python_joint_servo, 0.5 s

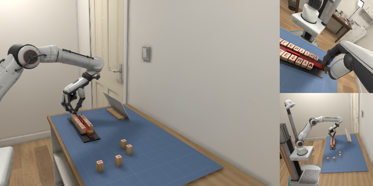R joints -30 39 67 -33 136 161, 495 309 68, 0 -2 -100, -100 2 0, 3, tips 10 57 172, 33 74 175, 9 88 178, -14 61 80, -31 60 72. Torso joints 359. Base. Camera 344 -891 489, 41 87 -26, 91 -42 3
arm.servo_j([-0.527, 0.673, 1.166, -0.571, 2.374, 2.807])
arm.gripper.move(0.003)
arm.move_thumb(0.010, 0.057, 0.172)
arm.move_index(0.033, 0.074, 0.175)
arm.move_middle(0.009, 0.088, 0.178)
arm.move_ring(-0.014, 0.061, 0.080)
arm.move_little(-0.031, 0.060, 0.072)
torso.move(0.359)
base.move(0.000, 0.000, 0.000)

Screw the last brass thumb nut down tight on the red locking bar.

arm.servo_j([-0.527, 0.666, 1.151, -0.579, 2.406, 2.790])
arm.gripper.move(0.041)
arm.move_thumb(0.020, 0.035, 0.176)
arm.move_index(0.034, 0.097, 0.177)
arm.move_middle(0.009, 0.099, 0.178)
arm.move_ring(-0.014, 0.058, 0.091)
arm.move_little(-0.031, 0.056, 0.082)
